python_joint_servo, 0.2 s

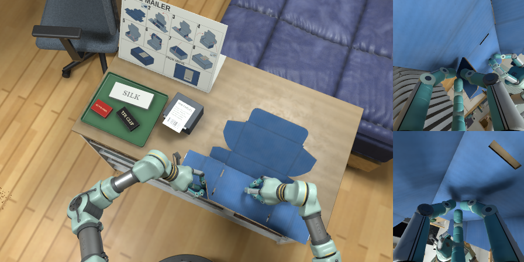R joints 61 22 -59 77 -121 92 15, 557 -15 761, -5 59 -80, -100 -4 3, 10, tips 0 -14 146, 10 6 146, -12 6 147. L joints 38 44 -35 108 113 -93 -131, 479 155 779, 12 -65 -75, 91 -24 35, 11, tips 0 13 146, 12 -7 147, -12 -7 147. Torso joints 247. Base. Camera 260 64 2052, 30 15 -94, 43 -90 0
right.servo_j([1.059, 0.388, -1.026, 1.350, -2.104, 1.602, 0.264])
right.gripper.move(0.010)
right.move_thumb(0.000, -0.014, 0.146)
right.move_index(0.010, 0.006, 0.146)
right.move_middle(-0.012, 0.006, 0.147)
left.servo_j([0.670, 0.770, -0.609, 1.878, 1.965, -1.630, -2.291])
left.gripper.move(0.011)
left.move_thumb(0.000, 0.013, 0.146)
left.move_index(0.012, -0.007, 0.147)
left.move_middle(-0.012, -0.007, 0.147)
torso.move(0.247)
base.move(0.000, 0.000, 0.000)

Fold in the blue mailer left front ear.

right.servo_j([1.047, 0.386, -1.029, 1.342, -2.108, 1.593, 0.258])
right.gripper.move(0.029)
right.move_index(0.038, 0.013, 0.153)
right.move_middle(-0.012, 0.007, 0.147)
left.servo_j([0.875, 0.647, -0.778, 1.688, 2.051, -1.783, -2.181])
left.gripper.move(0.012)
left.move_thumb(0.000, 0.014, 0.146)
